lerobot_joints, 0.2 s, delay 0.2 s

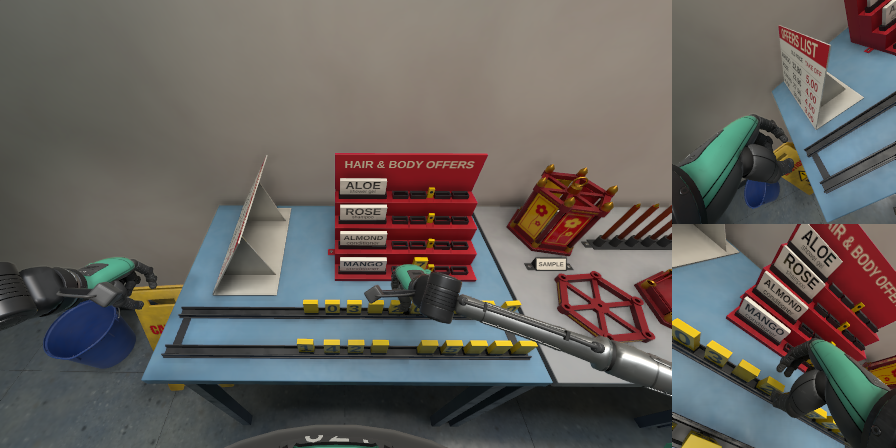R joints 29 50 -67 114 10 -64 72, 405 -150 82, 0 0 -100, 100 -1 0, 29, tips 15 25 124, 23 69 126, 6 69 126, -10 41 66, -21 39 60. L joints 54 102 -87 128 39 -32 56, 346 378 186, 0 0 -100, -100 0 0, 5, tips 15 -39 124, 21 -82 125, 6 -37 72, -10 -40 66, -22 -39 60. Torso joints 427. Base. Head 0 46. Camera 82 0 668, 69 0 -72, 0 -100 0
{"right_j1.pos": 28.8, "right_j2.pos": 50.4, "right_j3.pos": -67.4, "right_j4.pos": 113.6, "right_j5.pos": 9.8, "right_j6.pos": -63.9, "right_j7.pos": 71.8, "right_grip.pos": 30, "right_thumb_x.pos": 15.1, "right_thumb_y.pos": 25.2, "right_thumb_z.pos": 124.1, "right_index_x.pos": 23.4, "right_index_y.pos": 68.7, "right_index_z.pos": 125.7, "right_middle_x.pos": 6.2, "right_middle_y.pos": 69.1, "right_middle_z.pos": 125.6, "right_ring_x.pos": -9.8, "right_ring_y.pos": 40.5, "right_ring_z.pos": 65.8, "right_little_x.pos": -21.5, "right_little_y.pos": 38.8, "right_little_z.pos": 59.6, "left_j1.pos": 53.8, "left_j2.pos": 101.8, "left_j3.pos": -87.1, "left_j4.pos": 128.3, "left_j5.pos": 39.0, "left_j6.pos": -32.4, "left_j7.pos": 56.1, "left_grip.pos": 6, "left_thumb_x.pos": 14.9, "left_thumb_y.pos": -38.6, "left_thumb_z.pos": 124.3, "left_index_x.pos": 20.9, "left_index_y.pos": -81.5, "left_index_z.pos": 125.5, "left_middle_x.pos": 5.6, "left_middle_y.pos": -36.5, "left_middle_z.pos": 72.3, "left_ring_x.pos": -9.8, "left_ring_y.pos": -40.3, "left_ring_z.pos": 66.1, "left_little_x.pos": -21.6, "left_little_y.pos": -39.0, "left_little_z.pos": 59.8, "t1.pos": 427.1, "forward.pos": 0.0, "left.pos": 0.0, "turn_left.pos": 0.0, "pan.pos": 0.0, "tilt.pos": 45.8}

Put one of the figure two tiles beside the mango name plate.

{"right_j1.pos": 27.6, "right_j2.pos": 48.6, "right_j3.pos": -68.4, "right_j4.pos": 109.3, "right_j5.pos": 7.4, "right_j6.pos": -60.7, "right_j7.pos": 72.8, "right_grip.pos": 9, "right_thumb_x.pos": 15.1, "right_thumb_y.pos": 34.3, "right_thumb_z.pos": 123.9, "right_index_x.pos": 23.6, "right_index_y.pos": 57.3, "right_index_z.pos": 124.9, "right_middle_x.pos": 6.2, "right_middle_y.pos": 58.8, "right_middle_z.pos": 124.8, "right_ring_x.pos": -9.8, "right_ring_y.pos": 40.5, "right_ring_z.pos": 65.8, "right_little_x.pos": -21.1, "right_little_y.pos": 39.1, "right_little_z.pos": 59.0, "left_j1.pos": 53.8, "left_j2.pos": 101.7, "left_j3.pos": -87.1, "left_j4.pos": 128.3, "left_j5.pos": 38.9, "left_j6.pos": -32.3, "left_j7.pos": 56.1, "left_grip.pos": 5, "left_thumb_x.pos": 14.8, "left_thumb_y.pos": -39.3, "left_thumb_z.pos": 123.6, "left_index_x.pos": 21.2, "left_index_y.pos": -82.0, "left_index_z.pos": 125.6, "left_middle_x.pos": 5.6, "left_middle_y.pos": -36.6, "left_middle_z.pos": 72.3, "left_ring_x.pos": -9.9, "left_ring_y.pos": -40.9, "left_ring_z.pos": 65.3, "left_little_x.pos": -21.4, "left_little_y.pos": -39.0, "left_little_z.pos": 59.9, "t1.pos": 427.4, "forward.pos": 0.1, "left.pos": 0.0, "turn_left.pos": 0.0, "pan.pos": 0.0, "tilt.pos": 45.8}
